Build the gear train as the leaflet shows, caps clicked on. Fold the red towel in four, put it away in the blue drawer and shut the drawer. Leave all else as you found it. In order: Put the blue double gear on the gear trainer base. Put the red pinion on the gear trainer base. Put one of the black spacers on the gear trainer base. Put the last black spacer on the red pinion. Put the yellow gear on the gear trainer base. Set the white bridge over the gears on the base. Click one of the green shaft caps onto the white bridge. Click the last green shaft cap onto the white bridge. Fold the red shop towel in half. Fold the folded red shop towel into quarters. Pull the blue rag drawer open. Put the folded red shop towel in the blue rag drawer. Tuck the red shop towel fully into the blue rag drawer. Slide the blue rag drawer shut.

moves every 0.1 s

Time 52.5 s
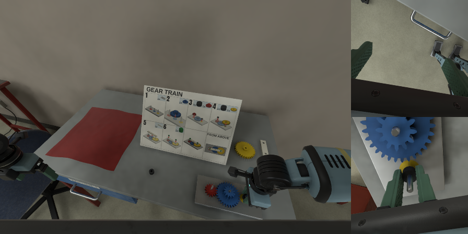C545 R565647294501600500521500598020e630559273 L376628304500600500600500501110e353549235 E500545

R499505500
R499505500
hold
hold
hold
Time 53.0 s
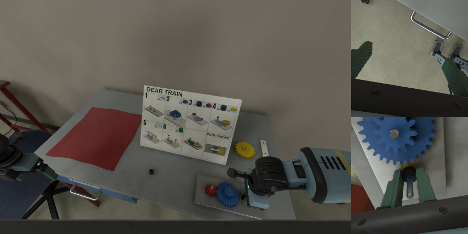C545 R565649294501600500521500598020e629560273 L376628304500600500600500501110e353549235 E500545

R500500500500500500510
hold
hold
hold
R500493500
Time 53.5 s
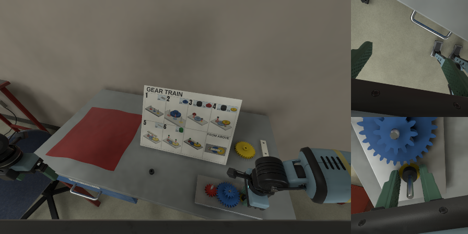C545 R565649294501600500521500598030e629560273 L376628304500600500600500501110e353549235 E500545

R500478500
R497461501
R491448503
R478453507500500500504e492482516
R458475512e471493539
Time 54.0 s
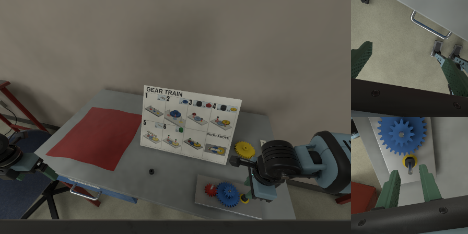C545 R562631295500600501521499598030e630552274 L376628304500600500600500501110e353549235 E500545

R442494517500500500505e454504553
R436504519e445510552
R435506519500500500504
R437506518
R437506518500500501504
